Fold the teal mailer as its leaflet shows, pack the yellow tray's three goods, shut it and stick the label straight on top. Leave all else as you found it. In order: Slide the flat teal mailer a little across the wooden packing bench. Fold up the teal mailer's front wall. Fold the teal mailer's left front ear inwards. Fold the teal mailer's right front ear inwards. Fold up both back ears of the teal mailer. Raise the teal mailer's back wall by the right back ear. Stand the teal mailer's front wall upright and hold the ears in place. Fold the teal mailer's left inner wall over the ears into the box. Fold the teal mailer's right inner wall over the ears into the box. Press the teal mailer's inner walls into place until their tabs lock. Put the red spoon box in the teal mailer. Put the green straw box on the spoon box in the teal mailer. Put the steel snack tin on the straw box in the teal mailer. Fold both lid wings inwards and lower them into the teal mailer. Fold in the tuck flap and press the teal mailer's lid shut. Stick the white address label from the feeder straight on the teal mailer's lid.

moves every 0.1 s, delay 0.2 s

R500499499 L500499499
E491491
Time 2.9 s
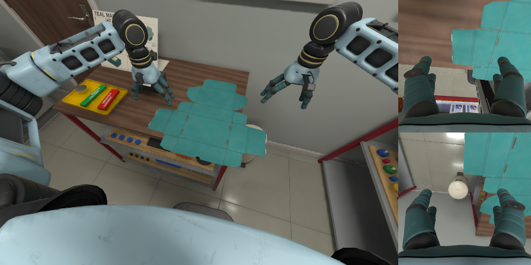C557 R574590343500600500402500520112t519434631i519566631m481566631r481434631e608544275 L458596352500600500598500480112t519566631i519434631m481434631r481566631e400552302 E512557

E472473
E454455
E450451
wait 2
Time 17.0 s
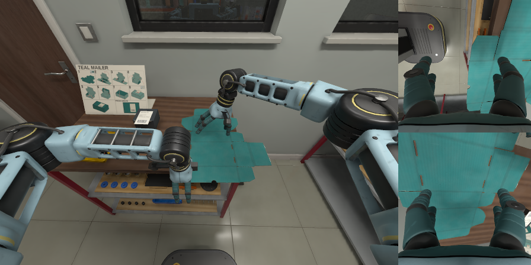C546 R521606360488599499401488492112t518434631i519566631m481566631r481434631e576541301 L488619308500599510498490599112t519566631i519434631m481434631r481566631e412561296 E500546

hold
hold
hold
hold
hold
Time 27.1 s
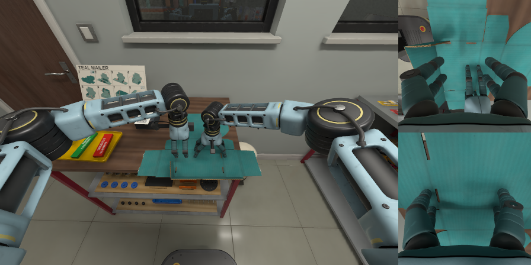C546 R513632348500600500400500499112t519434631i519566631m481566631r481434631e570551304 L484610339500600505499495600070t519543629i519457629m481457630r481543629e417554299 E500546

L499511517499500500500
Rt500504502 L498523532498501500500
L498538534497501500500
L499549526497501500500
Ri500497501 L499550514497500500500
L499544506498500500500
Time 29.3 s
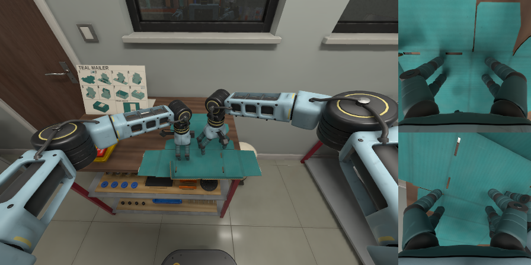C546 R516617347498600498411497455076t519454632i519547631m481547631r481454631e576545303 L484632350500600500500500600070t519543629i519456629m481456629r481542630e426564302 E500546

R526489465497461501500t500514498i500480497m500481497r500519497 Lr500502500
R528496460497461501500t500495499i500509499m500508499r500491499e537494484 Li500502500m500503500
R529498457497461502500i500509500 Lr500503500
R529499456497461502500t500492500 Lt500502500
R529500456497461502500
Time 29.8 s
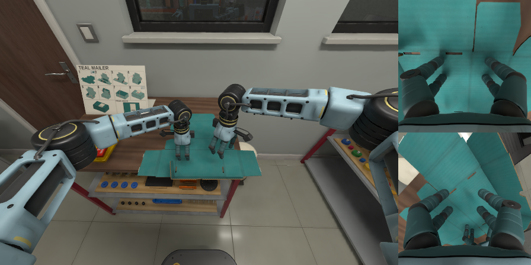C546 R526612334498600494447494416061t519460631i519538631m481538631r481462631e590542297 L484632350500600500500500600070t519543630i519457629m481457629r481543630e426564302 E500546

R529501457497461501500r500498500
R529509462501466500500
R530525471509474499500
R526536485519484499500
R517540501528492499500 Lt500501500
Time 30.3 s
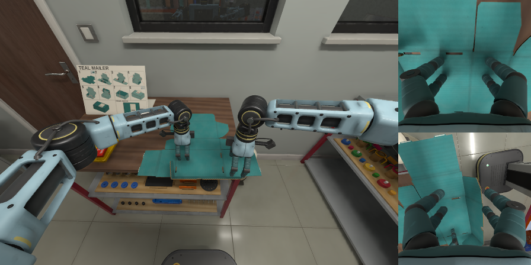C545 R537614319500600494493494400069t519457631i519542631m481543631r481457631e604543289 L484632350500600500500500600070t519543629i519457629m481457629r481543629e426565302 E500546

R508530512527497500500
R501514518518499500500e503503498
R498501524507500500500e495497505 Li500502501
R496495531498500500500e487494512
R491495537494500500500
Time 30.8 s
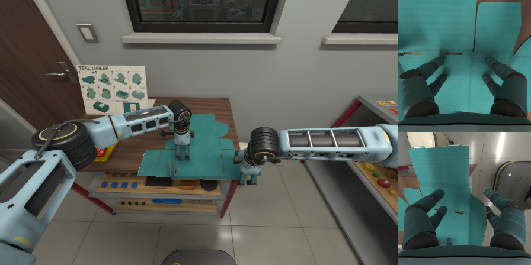C545 R542625323500597522500522403069t519457631i519543631m481543631r481457631e609547285 L483633350500600500500500600070t519543629i519457629m481457629r481543629e426565302 E500546

R485499538492500500500
R478502534492500500500m500498501
R473504528492500500500
R468505520492500500500m500497501 Lr500503500
R466505511493501500500m500497501
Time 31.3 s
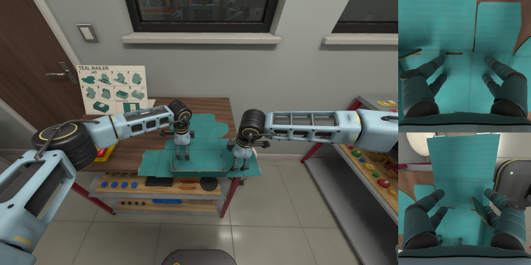C545 R536624336500599512501512401069t519457631i519543631m481545631r481457631e599546293 L483632350500600500500500600070t519543629i519457629m481457629r481543629e426565302 E500546

R466504502495501500500m500496500
R467503494
R471503488
R477505485
R483506484m500501500
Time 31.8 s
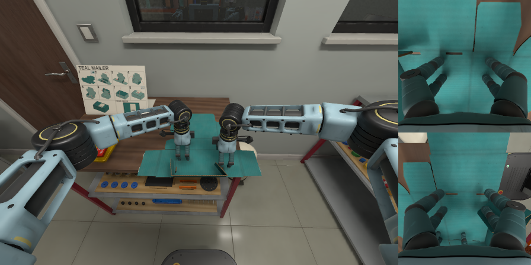C546 R523625337500600505500505400069t519457631i519543631m481541631r481457631e588548299 L484632350500600500500500600070t519543629i519457629m481457629r481543629e426564302 E500546

R488506485
R493505489m500502500
Rm500503500
R499498503 Lm500503501
R502489515m500504500
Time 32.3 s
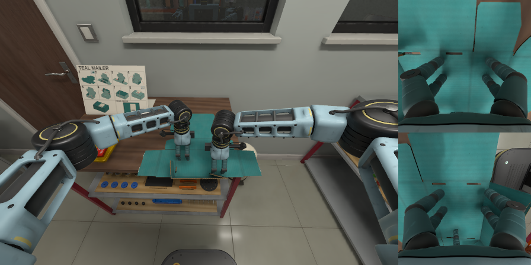C546 R519627331500600506500506400069t519457631i519543631m481540631r481457631e585549300 L484632350500600500500500600070t519543629i519457629m481457629r481543629e426564302 E500546

R503474521
R503457520m500503500e499480498 L499507500
R500452515
R498460511m500501500
R496475508m500499500 Lm500503500
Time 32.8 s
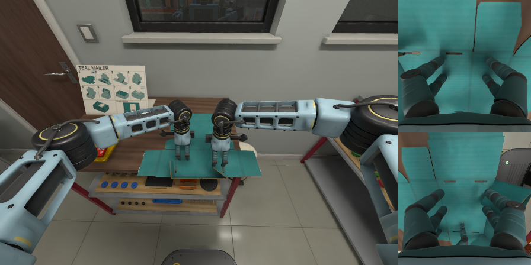C546 R520617337500600505500505400069t519457631i519543631m481544631r481457631e585544300 L484632350500600500500500600070t519543629i519457630m481457630r481543629e426564302 E500546

R497488505m500499500
hold
hold
hold
Lr500502500
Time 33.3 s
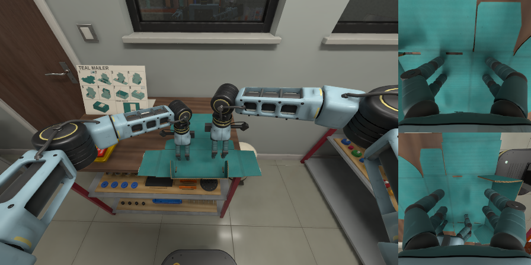C546 R519610339500600505500505400069t519457631i519543631m481543631r481457631e584542300 L484632350500600500500500600070t519543629i519457630m481457629r481544629e426564302 E500546

hold
hold
R500501502
Li500501500
R500501502 Lr500501501
Lt500500501
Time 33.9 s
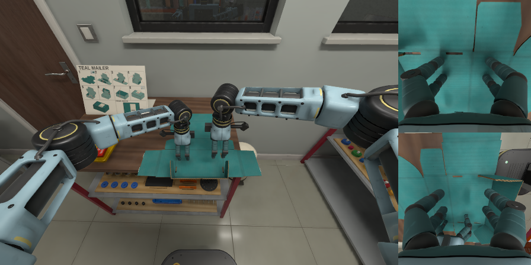C546 R519610340500600505500505400069t519457631i519543631m481543631r481457631e584542300 L484632350500600500500500600070t519543629i519457630m481457629r481544629e426564302 E500546

hold
hold
R502500506497505503500 L498502501497495498500i500502500r500501500
R504500512494511506500 L497497503494489495500
R508500520490519510500 L496489505490480491500t500501500m500501500
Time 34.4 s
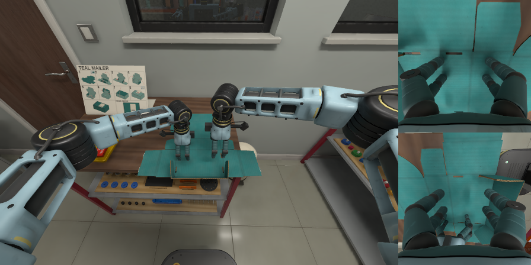C546 R519611340500600505500505400069t519457631i519543631m481543631r481457631e584542300 L484632350500600500500500600070t519543630i519457629m481457629r481543630e426565302 E500546

R510500526488525513500 L493482506487473487500i500499500m500499500r500500499
R512500529486530515500 L491476507485469485500m500498500r500499500
R514499530485532516500 L489475508485467484500
R517500528484533516500 L485478510484467484500
R519500525484533517500 L481481511484467484500t500499500
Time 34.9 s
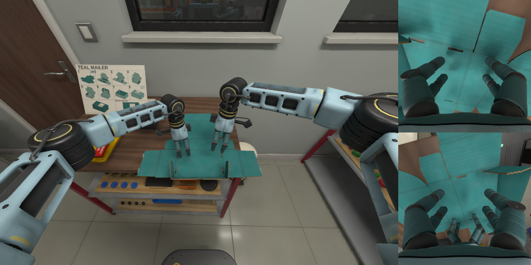C546 R522610348485599492472488405069t519457631i519543631m481543631r481457631e585547299 L482627352516598489471515595070t519544630i519458629m481458629r481543629e423565300 E500546

R523500520484533517500 L477484512484467484500
R527500515484533517500 L476485512484467485500
R530501509484533516500 L475487512485467485500
R531504505484533516500 L475488511485467485500
R529508504484533516500 L475492510485467484500
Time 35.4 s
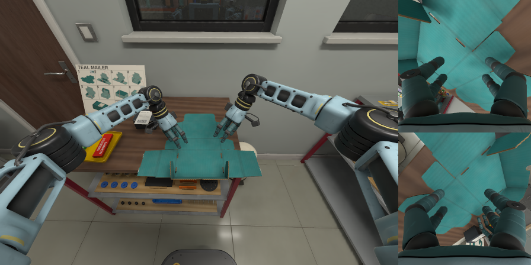C546 R529610357458589484440459432069t519457631i519543631m481543631r481457631e590554298 L475620356543588482440543567069t519543630i519457629m481457630r481543630e417567297 E500546

R526514504484533516500 L474497508485467484500
R521521504484533517500 L474505504484467484500
R517526504485532516500 L474510502485468485500
R513525503487528514500 L478512499487472487500
R509521503490522511500 L482510499490477490500
